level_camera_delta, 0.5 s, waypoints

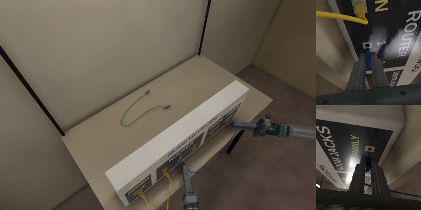R 442 947 611, -99 0 14, 0 100 0, 12. L 131 947 358, -6 0 100, 0 -100 0, 12. Base. Camera 997, 0 78 63, 100 0 0

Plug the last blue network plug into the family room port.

R499499501500500500488 L500499502500500500488 B500500500
